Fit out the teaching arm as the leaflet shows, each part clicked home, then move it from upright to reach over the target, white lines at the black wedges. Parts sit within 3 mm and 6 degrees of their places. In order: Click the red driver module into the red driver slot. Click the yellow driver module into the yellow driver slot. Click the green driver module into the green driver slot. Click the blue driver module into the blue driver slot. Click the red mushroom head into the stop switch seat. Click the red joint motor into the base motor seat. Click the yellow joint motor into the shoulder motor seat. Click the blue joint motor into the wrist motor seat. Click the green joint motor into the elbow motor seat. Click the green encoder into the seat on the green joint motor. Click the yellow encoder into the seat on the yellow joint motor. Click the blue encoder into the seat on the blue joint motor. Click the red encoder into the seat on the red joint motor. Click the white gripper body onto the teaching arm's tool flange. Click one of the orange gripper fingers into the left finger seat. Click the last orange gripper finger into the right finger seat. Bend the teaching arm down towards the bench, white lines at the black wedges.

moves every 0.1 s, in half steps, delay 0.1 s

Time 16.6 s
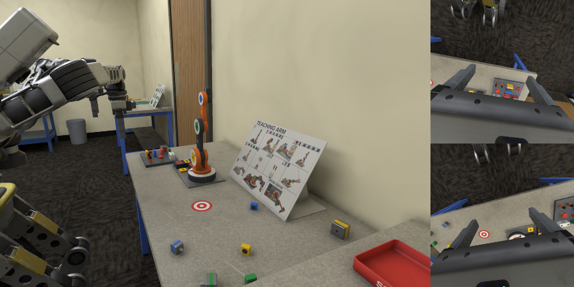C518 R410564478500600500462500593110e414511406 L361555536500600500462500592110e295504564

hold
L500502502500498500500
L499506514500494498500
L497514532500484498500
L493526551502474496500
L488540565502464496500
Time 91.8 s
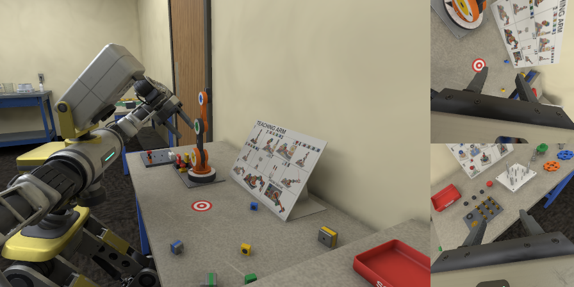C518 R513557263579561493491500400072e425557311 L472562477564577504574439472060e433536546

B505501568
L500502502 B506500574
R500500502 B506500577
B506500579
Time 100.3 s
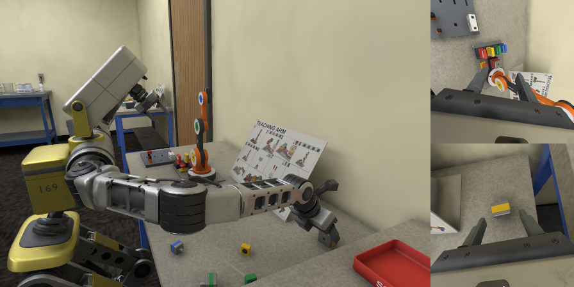C518 R578620402553579531551500414072e486566352 L438562541559577525579439499060e359562563

R525536514500498498500
R517526510
R509512505
hold
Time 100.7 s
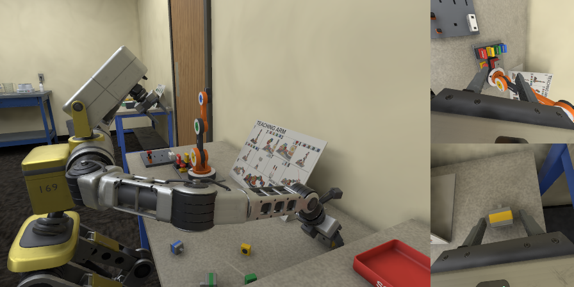C518 R582626404553579532551500414072e489569357 L438562541559577525579439499060e359562563

hold
R500500500
R500500500500500500460
R500500500500500500460
R500500500500500500460
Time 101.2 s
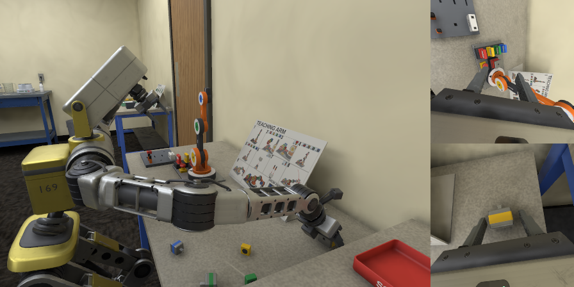C518 R582626404553578532551500414041e489569357 L438562541559577525579439499060e359562563

R500500500500500500460
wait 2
R498498500
R489480507e495482492
R474462519500502500500e490468485
R446454540
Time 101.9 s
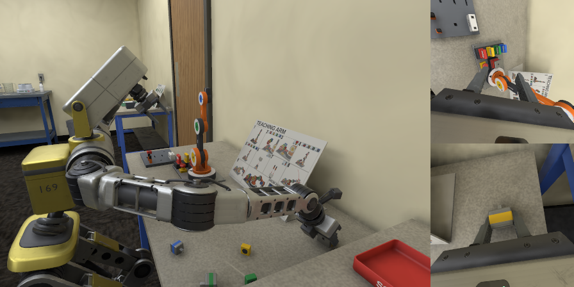C518 R581623405553579532551500414042e488566355 L438562541559577525579439499060e359562563

R417462556500502500500
R400466566500502500500
R394470571500504502500
R393474575
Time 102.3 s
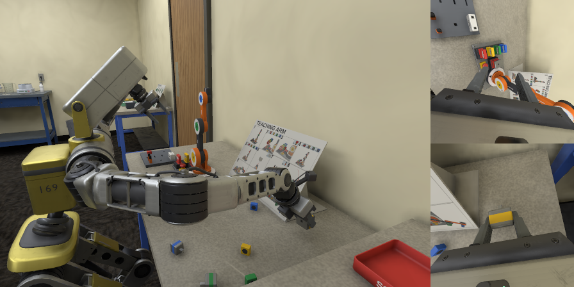C518 R563615418554578530549500413042e484559349 L438562541559577525579439499060e359562563

R393474575500502500500e499476506
R393472575500502500500e504472516
R391474575500504500500e509470527
R393474575e514470541
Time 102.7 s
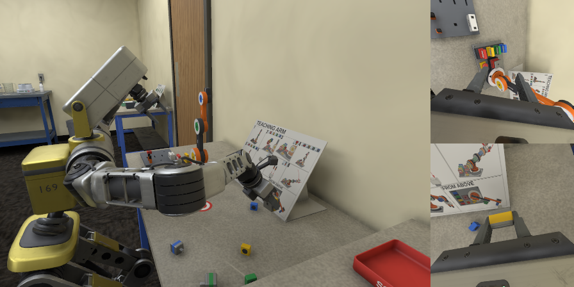C518 R540610433555579529547500412042e484554352 L438562541559577525579439499060e359562563

R393476577500502500500e517466555
R395478581500502500500e521464570
R398482584500504500500e523466588
R402484586e518464603
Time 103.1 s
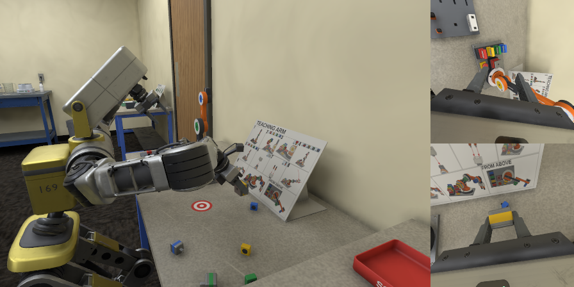C518 R517605450556578528545499411042e488546367 L438562541559577526579439499060e359562563

R404488590500502502500e511466613
R407492592500502502500e502472624
R409496595500504500500e493478631
R409496597e481484633
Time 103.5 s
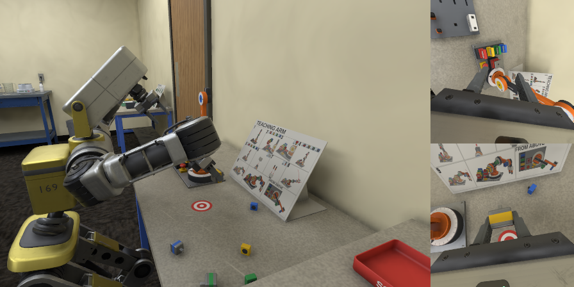C518 R497603469556579526543499410042e489540394 L438562541559577526579439499060e359562563

R409496597502502500500e471490630
R411496597502502500500e460494625
R413496597502502500500e449502620
R417496595500502500500e442506608
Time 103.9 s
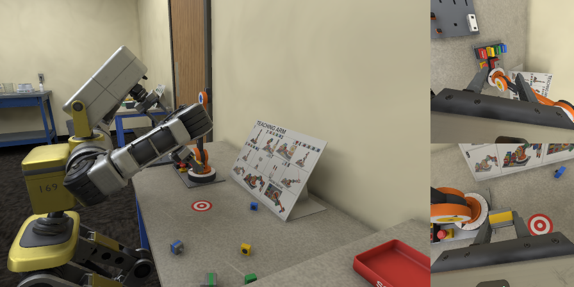C518 R477603490557579525541500409042e481539421 L438562541559577526579439499060e359562563

R430496587e439508594
R463496570502500500500
R497498549502500500500
R510498523
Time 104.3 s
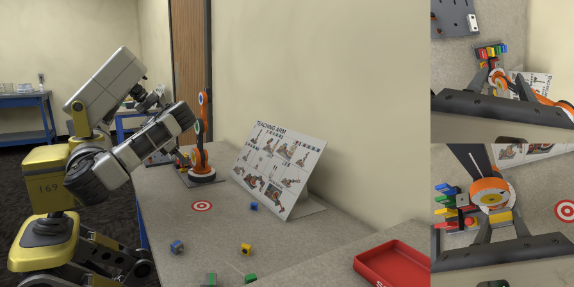C518 R466602507557579524540500408042e471541435 L438562541559577526579439499060e359562563

hold
R500498500
hold
R502498500
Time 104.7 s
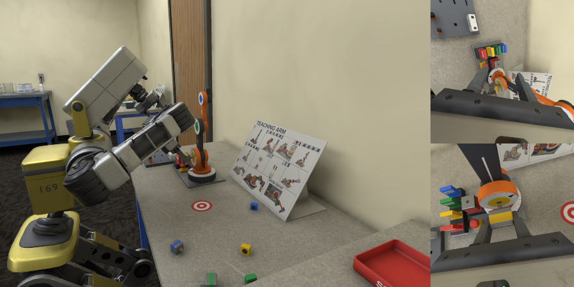C518 R467602509557579525540500408042e471541436 L438562541559577525579439499060e359562563

R506498501502500498500
R508500503502500496500
R510500503
R511498505
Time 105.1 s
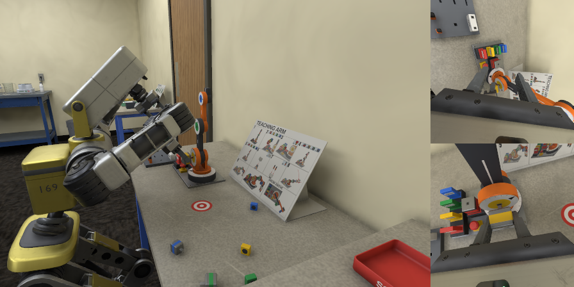C518 R468602510558577525540500408042e471541436 L438562541559577525579439499060e359562563

R511498505
R511498505
R510498503
R510498503
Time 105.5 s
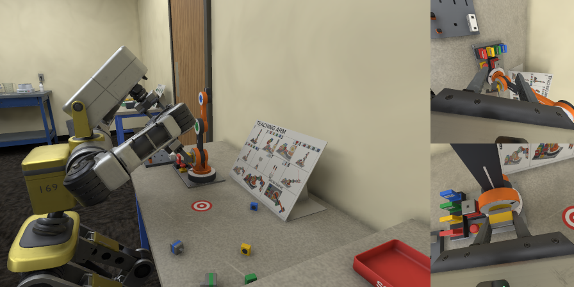C518 R471602511558578525540500408042e472542435 L438562541559577525579439499060e359562563

R510496503502502498500
R512496503502502496500
R516494502
R520494504503502494500
R527492505503504494500
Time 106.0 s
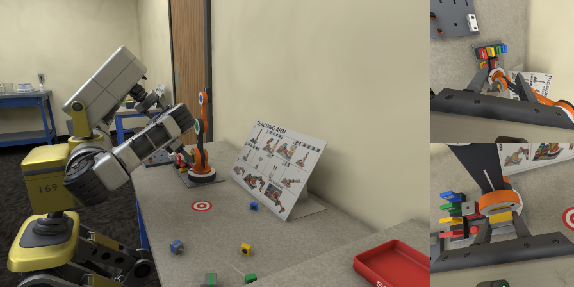C518 R471602511558578525540500408042e472542435 L438562541559577526579439499060e359562563

R529492505
R529492505
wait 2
R512496501502502496500
R496500500500500500500
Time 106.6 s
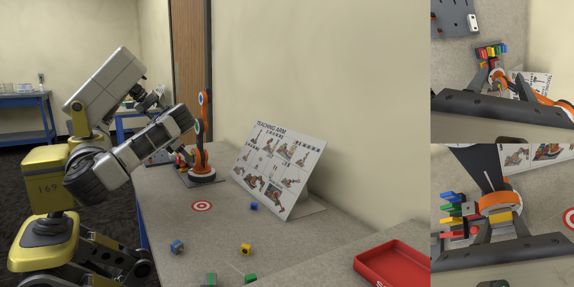C518 R471602511558578525540500408042e472542435 L438562541559577526579439499060e359562563

R494500499
hold
hold
R500498500
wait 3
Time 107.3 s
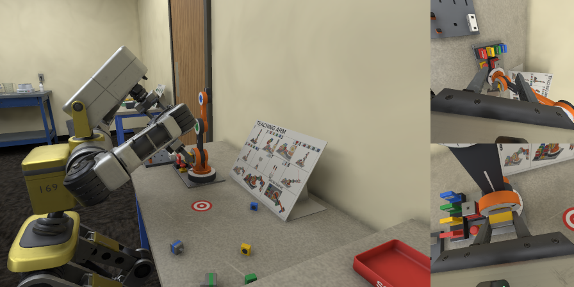C518 R471602511558578525540500408042e472542435 L438562541559577525579439499060e359562563

R498500500500500500518
hold
hold
hold
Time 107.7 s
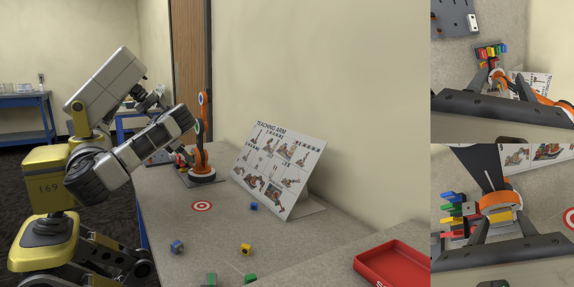C518 R471602511558578525540500408060e472542436 L438562541559577525579439499060e359562563

R491502495
R468502485
R453508468
R450520445
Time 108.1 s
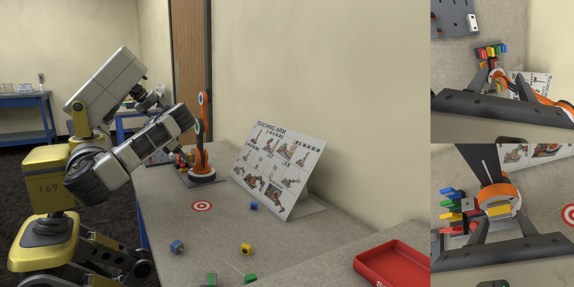C518 R465603508558578525540500408060e471541436 L438562541559577525579439499060e359562563

R473534428
R511544427
R542546438498500502500
R556538458
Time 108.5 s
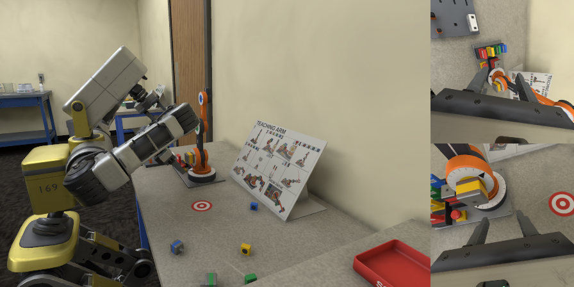C518 R466611493557578525540500409060e478542428 L438562541559577525579439499060e359562563

R550524477
R527512489
hold
hold
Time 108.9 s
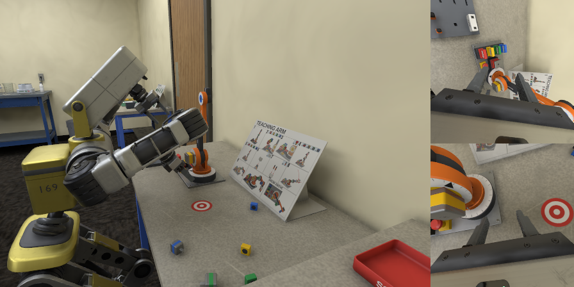C518 R472615490557578525540500409060e482544424 L438562541559577525579439499060e359562563

hold
hold
hold
R502498502
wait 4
R500494500e496488502 L500494500e500492500
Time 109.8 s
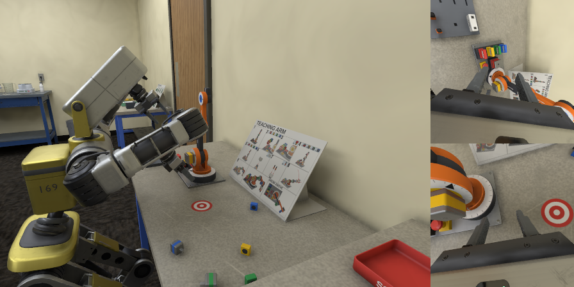C518 R473614490557578525540500408060e481544424 L438562541559577525579439499060e359562563

R500484500e496478502 L500484500e500482500
R498474500e498472502 L500472500e500472500
R498466500e500466500 L500464500e500466500
R500456500e500460498 L500458500e502460500
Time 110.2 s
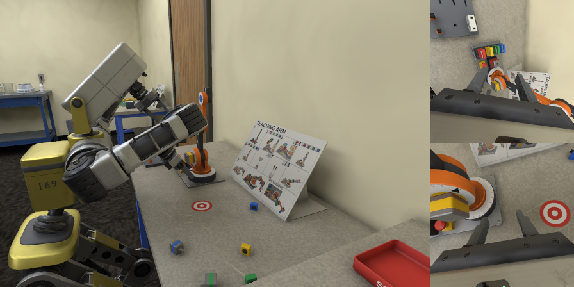C518 R473610490557578525540500408060e481538424 L438557541559577525579439499060e359557563

R500448500e500456496 L500450500e506456501
R500454500e500458498 L500454500e504458502
R500458500e500458500 L500458498e502458500
R500460500e500458500 L500458500e500458500
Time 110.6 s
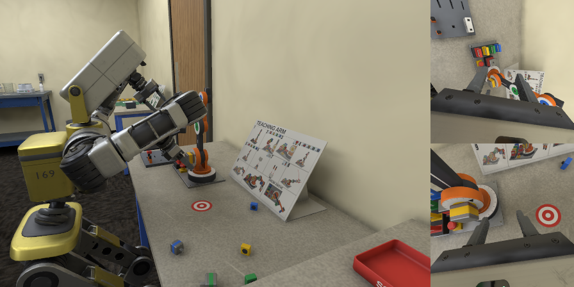C518 R473600490557578525540500408060e481528423 L438547541559577525579439499060e360548563

R500458500e500458500 L500458500e500458500
R500458500e500458500 L500458500e500458500
R500460500e500460500 L500460500e498458500
R500462500e500462500 L500462500e498460500
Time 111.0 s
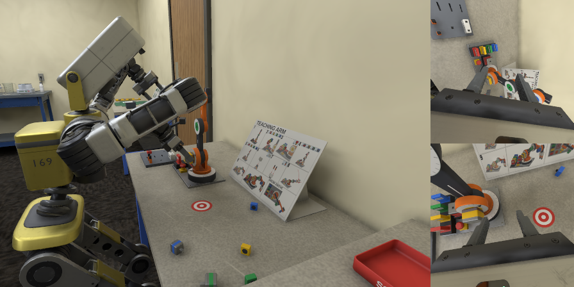C518 R472591490557578525540500408060e481519423 L438538541559577526579439499060e360538563

R500462500e500462500 L500464500e498462500
R500460500e500460500 L500460500e500460500
R500460500e500460500 L500460500e500460500
R500462500e500460500 L500460500e500462500
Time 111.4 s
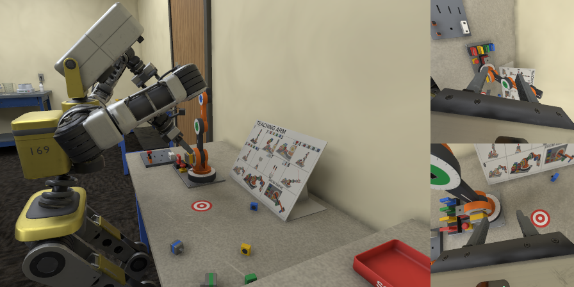C518 R472582490557578525540500408060e481511423 L438530541559577525579439499060e360530563

R500462500e500462500 L500464500e500462500
R500460500e500460500 L500460500e500460500
R500458500e500460500 L500458500e500460500
R500460500e500460500 L500460500e500460500
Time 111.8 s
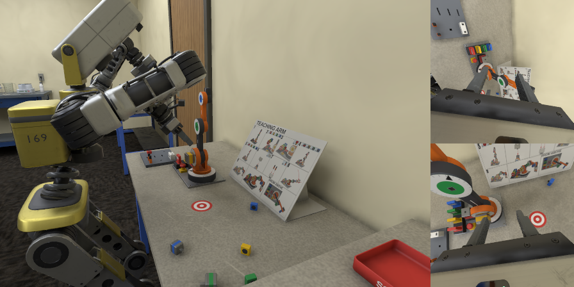C518 R472574490557578525540500408060e481502423 L438521541559577525579439499060e360521563

R500462500e500462500 L500464500e500462500
R500464500e500462500 L500464500e500462500
R500462500e500462500 L500460500e500462500
R500462500e500462502 L500462500e500462500
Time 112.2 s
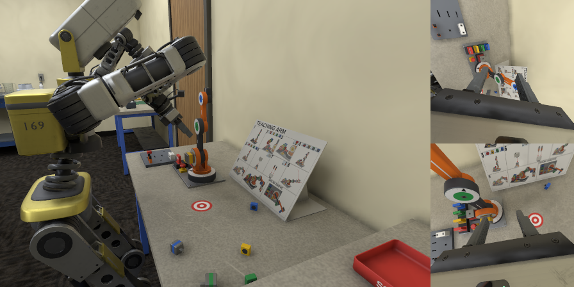C518 R472566490557578525540500408060e481494423 L438513541559577526579439499060e360513563

R500458500e500458500 L500460500e500458500
R500458500e500458500 L500458500e500458500
R500462500e500460502 L500460500e498460500
R500472500e500464504 L500472500e492464499
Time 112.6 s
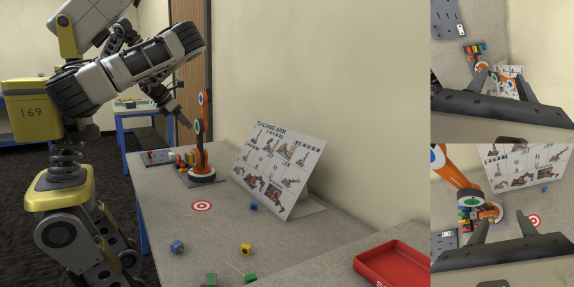C518 R472557490557578525540500408060e481485423 L438504541559577525579439499060e360504563

R500482500e500476504 L500482500e492476499
R500492500
L500498500
hold
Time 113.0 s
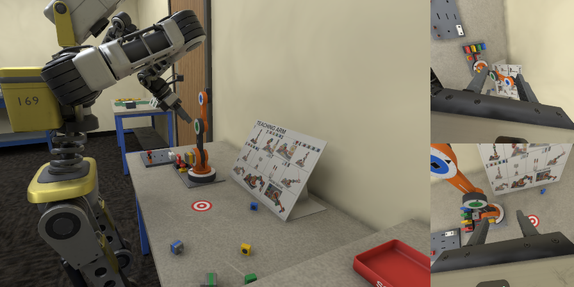C518 R472554490557578525540500408060e481482424 L438501541559577525579439499060e359501563

hold
hold
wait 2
B499500500
hold
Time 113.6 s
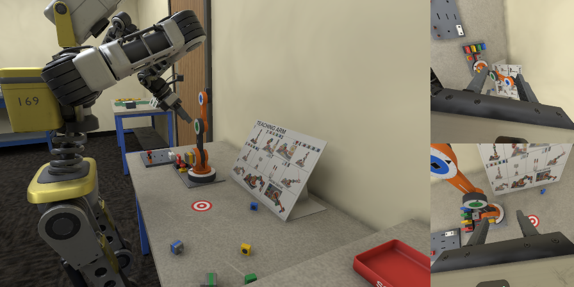C518 R472554490557578525540500408060e481482424 L438501541559577525579439499060e359501563

hold
hold
R501520472488486501500
R500540442476472502500
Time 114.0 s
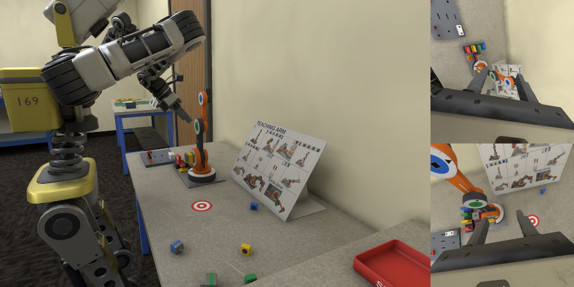C518 R472555488556579524544497410060e482482422 L438501541559577525579439499060e359501562

R498554418468460503500
R499560410464454506500
R499562406465452508500e524506441
R499562404465450508500e520506442
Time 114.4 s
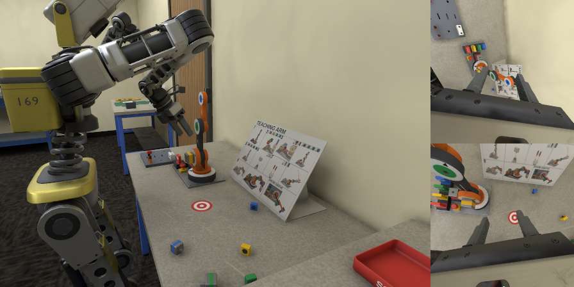C518 R472568469546587520570479432060e488484411 L438501541559577525579439499060e359501562

R499562404467450507500e518508442
R499562404469448507500e516512442
R499562406471448509500
R499562406473448511500e520538422
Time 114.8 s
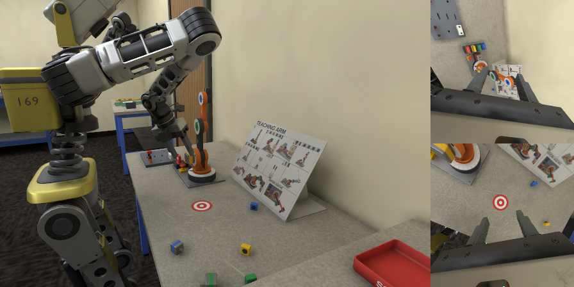C518 R472581449534593515591472470060e491486398 L438501541559577525579439499060e359501562

R499562404475446511500e522560397
R498562402477444510500e511568388
R499562404477444512500e499564384
R497562406479444512500e487556385
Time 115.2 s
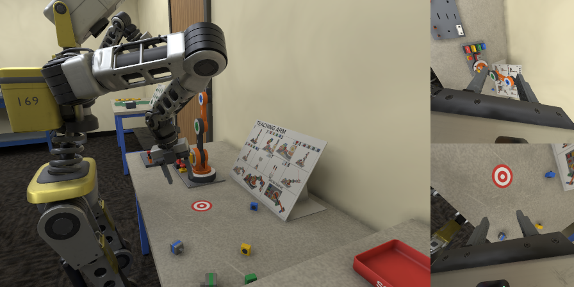C518 R471595428521597509597478513060e494500375 L438501541559577525579439499060e359501562

R499562406481442514500e471554390
R499562404483442514500e461546391
R499562404485442516500e456540402
R497562410487444515500e454532416
